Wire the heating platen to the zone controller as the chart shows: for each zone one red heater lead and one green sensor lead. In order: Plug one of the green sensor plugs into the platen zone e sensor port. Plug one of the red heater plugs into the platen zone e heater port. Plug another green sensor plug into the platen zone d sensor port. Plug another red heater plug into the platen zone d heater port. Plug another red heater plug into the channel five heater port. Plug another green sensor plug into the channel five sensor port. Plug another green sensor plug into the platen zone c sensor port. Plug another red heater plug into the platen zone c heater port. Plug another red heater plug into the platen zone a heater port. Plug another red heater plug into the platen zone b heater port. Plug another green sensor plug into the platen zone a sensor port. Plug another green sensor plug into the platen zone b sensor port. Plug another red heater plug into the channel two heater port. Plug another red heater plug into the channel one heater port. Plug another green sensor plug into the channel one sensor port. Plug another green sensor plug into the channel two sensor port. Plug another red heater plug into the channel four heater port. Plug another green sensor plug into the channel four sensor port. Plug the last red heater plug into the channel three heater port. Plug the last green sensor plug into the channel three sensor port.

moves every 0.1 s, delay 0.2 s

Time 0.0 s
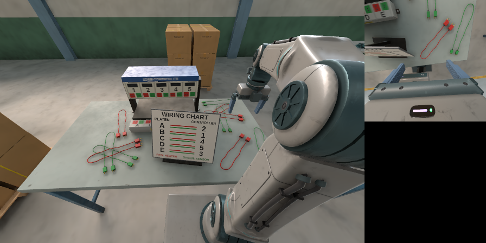C544 R569592354500600500600500498110e540522271

hold
R500497500
R500490500e500491500
R500482500e500482500
R500477500e500478500
R500476500e500479500
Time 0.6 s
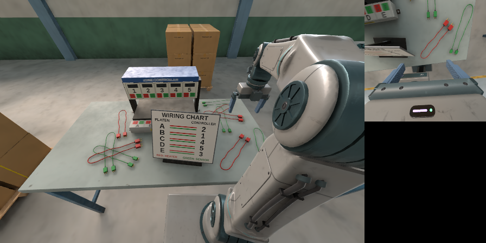C545 R569591354500600500600500498110e540522271

R500477500e500479500
R500481500e500479500
R500488500e500481501
hold
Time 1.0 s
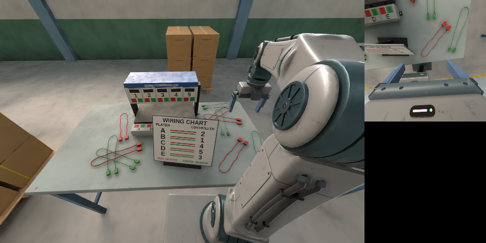C544 R569590354500600500600500498110e540522271

hold
hold
hold
hold
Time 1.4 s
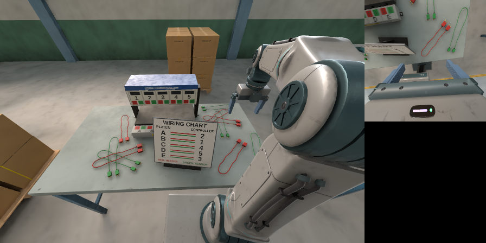C544 R569592354500600500600500498110e540522272

B499500498
B493500488
B483500472
R502499497 B474501456
B466502444
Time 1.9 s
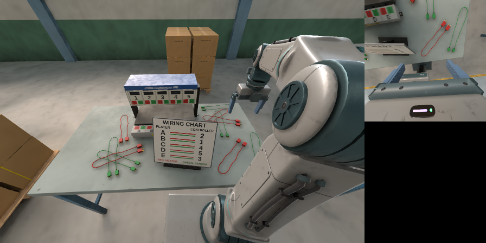C545 R569592353500600500600500498110e541522269

B461502435
B458503432
B457503430
B459503434
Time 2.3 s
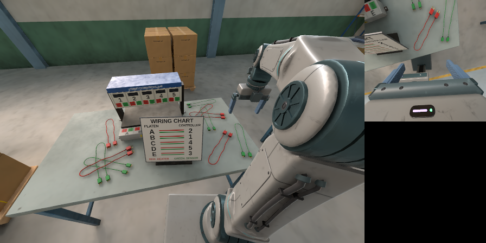C545 R570592353500600500600500498110e541522269

B464502442
B471502453
B479501466
B488501482
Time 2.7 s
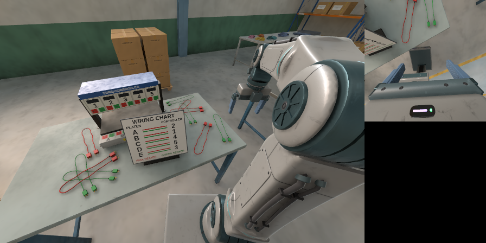C544 R570592353500600500600500498110e541522270

R499500502 B499500495
B512500501
B527500501
B541500499
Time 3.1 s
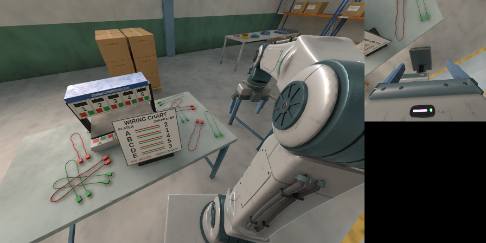C544 R570591354500600500600500497110e540522273

B551500498
B557500498
B558500498
B555500499
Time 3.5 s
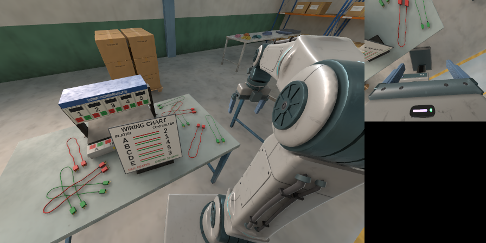C544 R570592354500600500600500498110e541522275

B547500499
B537500500
B523500500
B510500502
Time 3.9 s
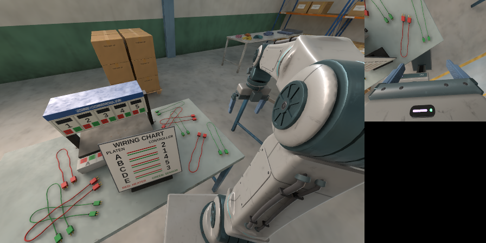C545 R570592353500600500600500498110e541522273

B505500512
B510500529
R498501502 B519501547
B525501559
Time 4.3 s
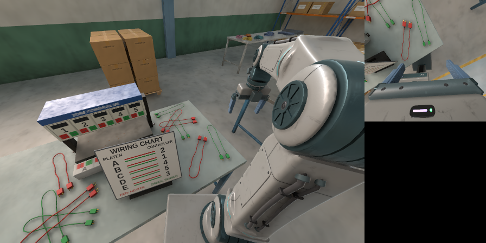C544 R570591354500600500600500497110e540522273

B528502564
B527502562
B524501555
B519501542
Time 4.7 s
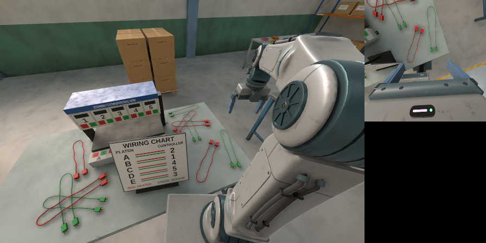C544 R569592354500600500600500498110e540522273

B513500528
B505500512
R501499498
hold
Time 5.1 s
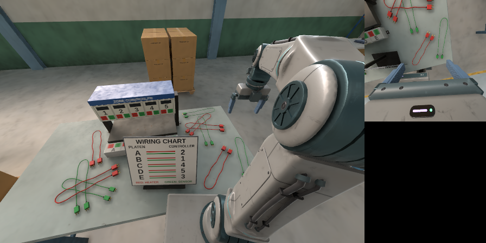C545 R569592354500600500600500498110e541522271

hold
hold
R505509505502502500500
R512521510504505501500
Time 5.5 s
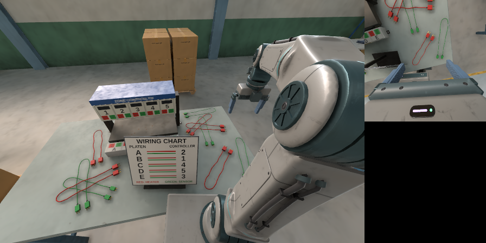C545 R569592353500600500600500498110e540522271

R519537517507508503500
R524548522510511503500
R528554524512513503500
R529556523513514503500
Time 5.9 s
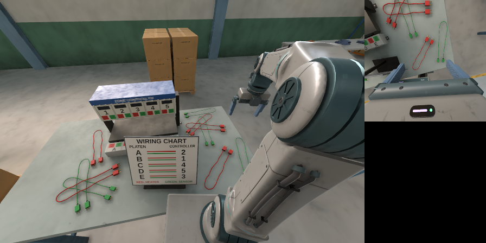C545 R575604359498600508599503489110e543523278

R531556522514515502500
R532556520514517501500
R533557517514521499500
R534557514513525498500
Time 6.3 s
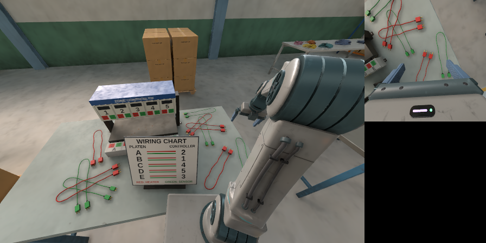C544 R588628369498596527594511469110e550527291

R533554508512530497500
R531551502510533496500
R527544496508535496500
R522537491507536497475
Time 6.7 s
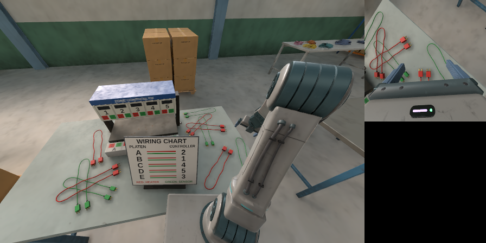C545 R603652373515590541575516436110e561535303

R517529488508536497500
R514524487508536498467
R511521485508535498500
R508519484508535498476
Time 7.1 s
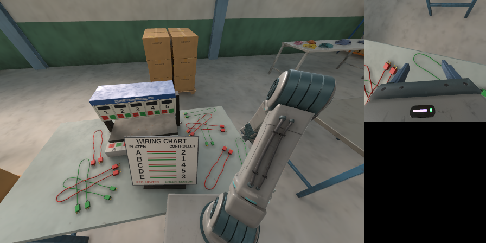C544 R612667369540584536534523409070e568542312

R506516481508535498500e504514516
R503514479508535498500
R500513477507535499500
R498512475505535499500
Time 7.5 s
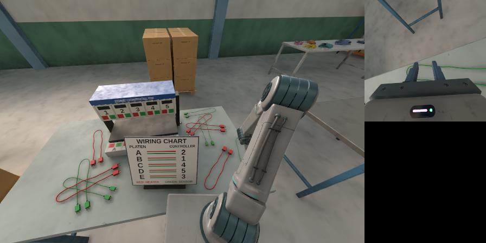C544 R615675361558579519484534407035e569548319

R496510472502535499500
R494509471500536499500
R492505470497536500500e508511507
R489502469494535502500e514510503
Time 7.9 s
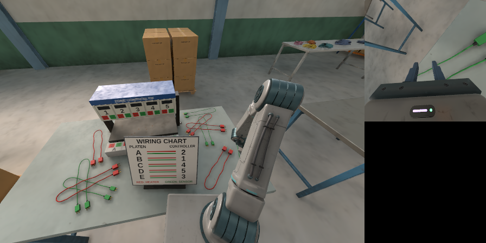C544 R614680350562578491440540431035e569553325

R486498469490533505500e518510500
R482496471487532509500
R479492473486531512500
R477488476486529515500
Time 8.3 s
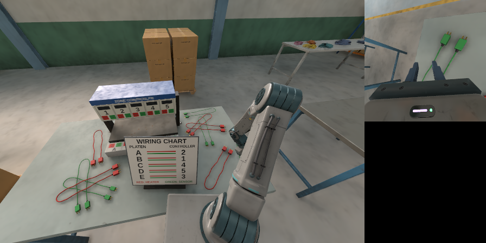C544 R608680337545577454411531466035e576557325

R478487481487524515500
R482488486489520514500
R487490490491515510500
R492493493494510507500
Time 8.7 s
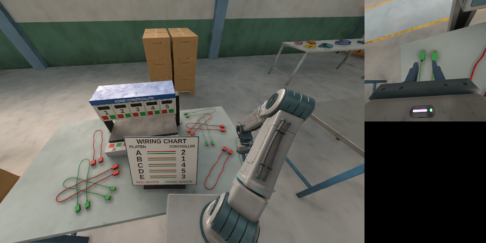C544 R598675328505570429400508501035e585561322

R496496496497505504500
hold
hold
hold
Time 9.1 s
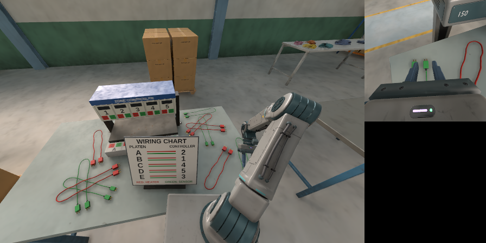C544 R595673325490564424401500513035e588563321

hold
R500505497
R499512493500501500500
R499519489
R499523488
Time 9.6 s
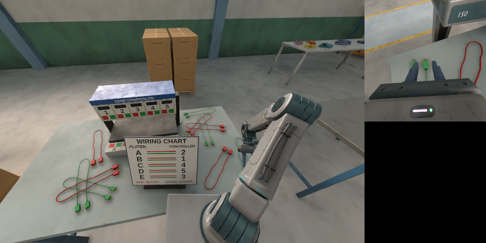C544 R595674324490564424401500514035e589564322

R499520489
R499515491
R499512494
R499511496500501500500
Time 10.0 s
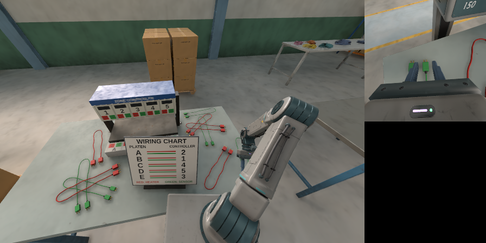C545 R595683319489564424401500514035e591569323

R500511498
R500510499
R500508500
R500505501
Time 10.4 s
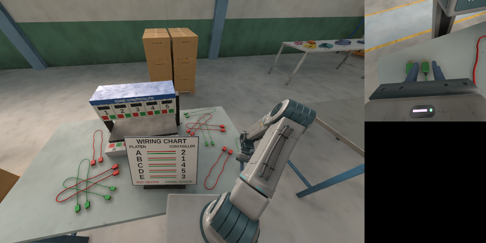C544 R594688318488564424401500515035e592572324

R500502501
hold
R500500500500500500465
hold
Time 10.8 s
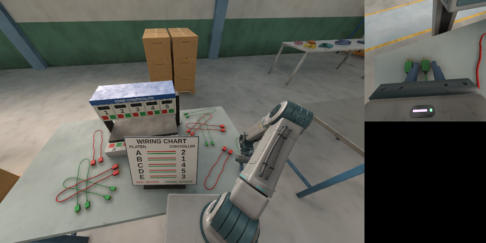C544 R595690318488564424401500515035e593573325

hold
hold
hold
R500496500
R500491500
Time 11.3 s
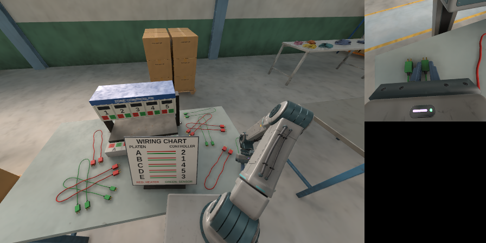C544 R595690318488564424401500515019e593573325

R500485499
R499481499
R499479500
R500481500
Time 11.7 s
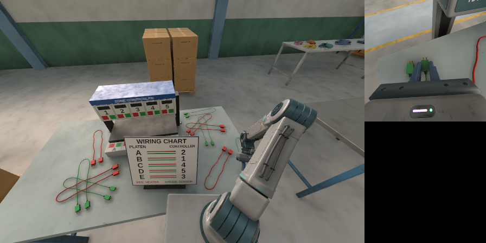C544 R594684318488564424401500515019e591568323

R501488500
hold
hold
R500500500
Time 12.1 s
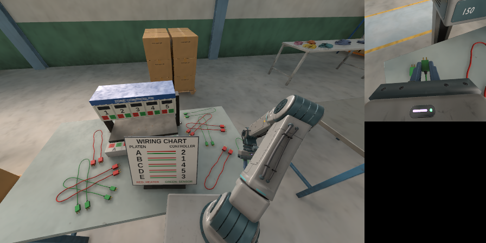C544 R595678318488564424401500515019e590564320

hold
R499500501500500499500
R493499507501500496500
R485497515502500492500
R474494524504501486500
R466492531506502482500
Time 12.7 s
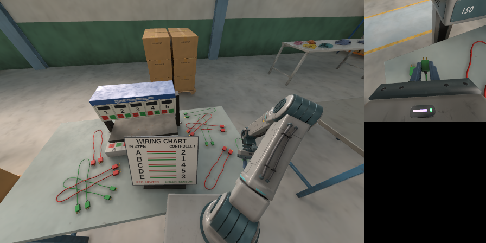C544 R592678320491565425401504515019e586563322

R461491535508503480500
R459490535509504480500
R458490534510504481500
R458490533511504481500
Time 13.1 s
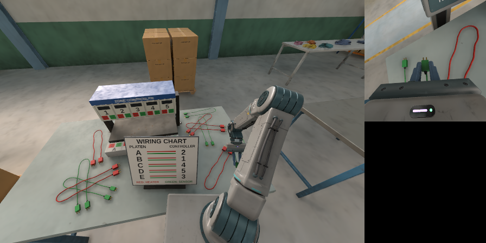C545 R578675334508572431407529520019e569557328

R457490532512505482500
R456489531513506483500
R455489530514507484500
R454489528515508485500
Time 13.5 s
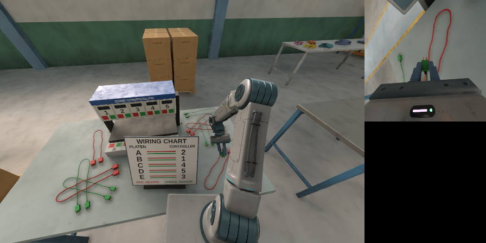C545 R559670348525578443420550533019e550553331

R454489527516508486500
R454489526517508487500
R453489526518509488500
R452489525518509488500
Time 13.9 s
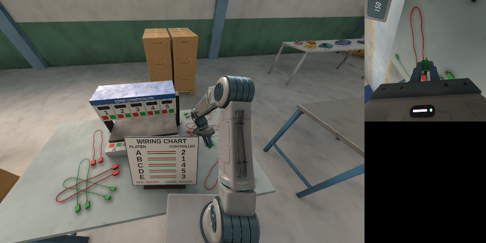C545 R539665361538583458437556554019e533551330

R451488523519510489500
R451488523521510490500
R451488522522510491500
R450489521522510492500
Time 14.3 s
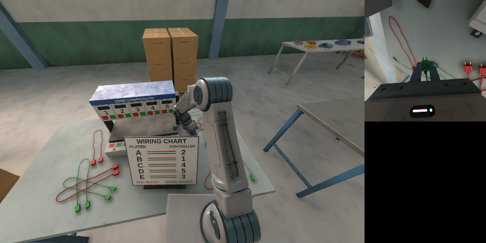C545 R518660372548584476456547577019e516552327

R450489521524510493500
R451490520524510493500
R456493517523509493500
R463499513520508493500
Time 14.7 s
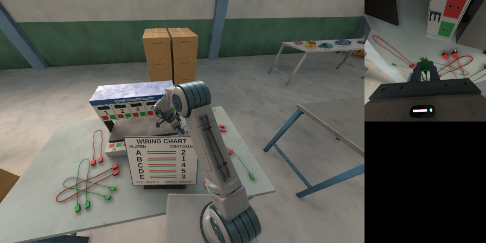C545 R497655382556583497474521594019e500555324

R479511507512505495500
R494523502
R501526500
R502522500
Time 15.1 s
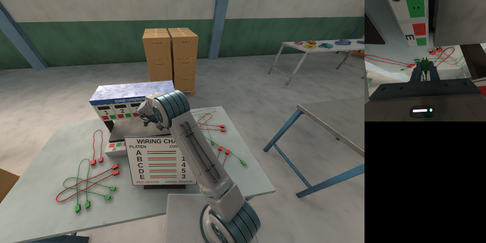C544 R484658387564576510484500599019e490563324

R501515500
R500509500
hold
R500501500
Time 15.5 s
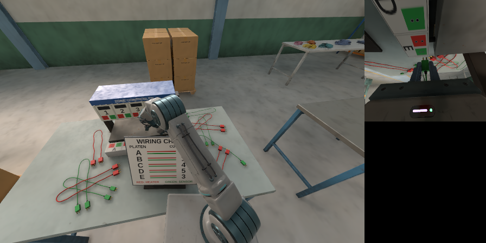C545 R484666387564576510484500599019e488567326

hold
hold
hold
R502502497
R504504495
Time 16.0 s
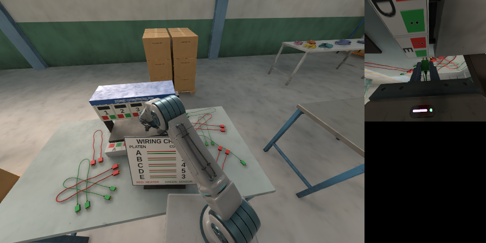C544 R484667387564577510484500599019e488567326

R505505495
R505505496
hold
R501500499
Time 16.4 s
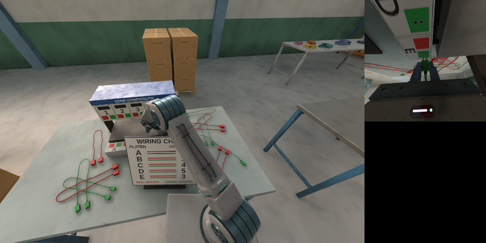C544 R486669385564577510484500599019e488566325

hold
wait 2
R500501501
R500502503500500501500
R500503503
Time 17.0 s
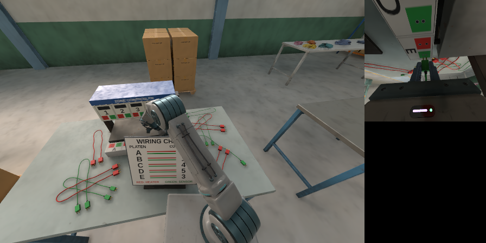C544 R486669385564577510484500599019e488566325

R500504501
R500505500
R500505500
R500505500
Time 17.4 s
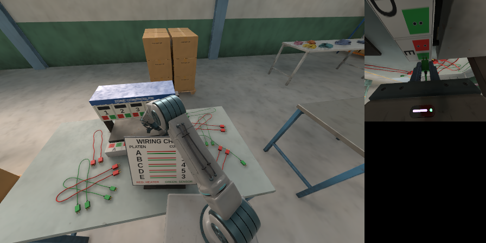C544 R486671385563577510484500599019e488568326

R500508500e496504499
R500510500
R500513500
R500515500
